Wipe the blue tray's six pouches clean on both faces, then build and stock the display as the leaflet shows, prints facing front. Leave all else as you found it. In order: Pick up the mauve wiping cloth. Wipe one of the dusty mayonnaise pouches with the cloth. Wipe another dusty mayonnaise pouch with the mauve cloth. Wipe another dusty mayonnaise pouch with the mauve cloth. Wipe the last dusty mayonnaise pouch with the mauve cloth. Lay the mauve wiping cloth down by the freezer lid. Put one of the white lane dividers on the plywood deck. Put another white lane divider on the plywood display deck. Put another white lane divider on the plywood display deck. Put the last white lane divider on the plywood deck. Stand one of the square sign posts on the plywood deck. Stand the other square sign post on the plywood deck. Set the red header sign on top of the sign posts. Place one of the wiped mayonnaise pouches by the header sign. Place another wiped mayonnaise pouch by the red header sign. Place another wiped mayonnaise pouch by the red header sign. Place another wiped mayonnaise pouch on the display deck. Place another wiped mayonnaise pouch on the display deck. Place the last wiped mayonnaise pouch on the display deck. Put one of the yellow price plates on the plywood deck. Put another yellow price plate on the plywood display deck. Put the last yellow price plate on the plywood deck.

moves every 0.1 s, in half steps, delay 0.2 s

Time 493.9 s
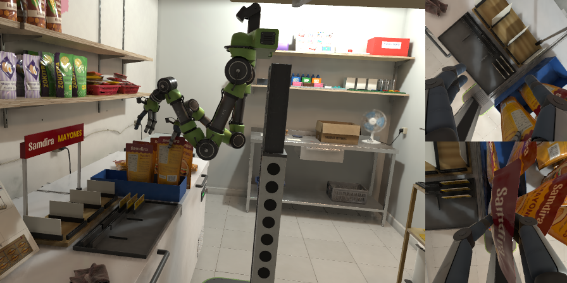C510 R452580695463593505511499599000t500492648i512501645m488506648e538579737 L425557640471593476438501579102t500561645i512441647m488441647e503575634

R503424500
R503452500
hold
hold
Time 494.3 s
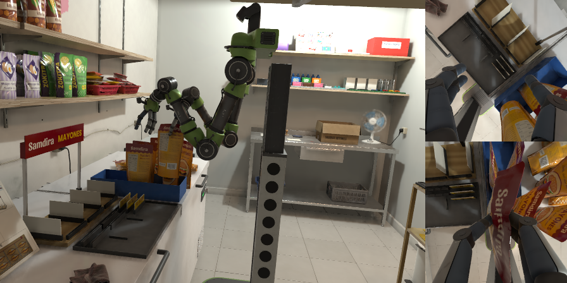C510 R452566695463593505511499599000t500491648i512501645m488505647e528577732 L425557640471593476438501579102t500561645i512441647m488441647e503575634

hold
hold
hold
hold
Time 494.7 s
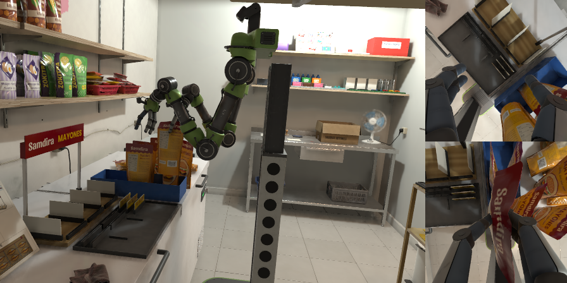C510 R452564695463593505511499599000t500490648i512500644m488505647e527577732 L425557640471593476438501579102t500561645i512441647m488441647e503575634

R504492501
B500503500
B500508500
B500514500
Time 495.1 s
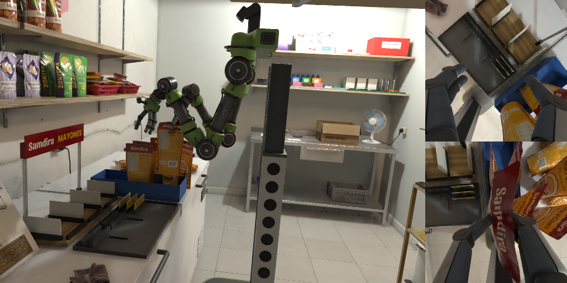C510 R452564695463593505511499599000t500490648i512501645m488505647e527577732 L425557640471593476438501579102t500561645i512441647m488441647e503575633

B500520500
B500526500
B500531500
B500536501
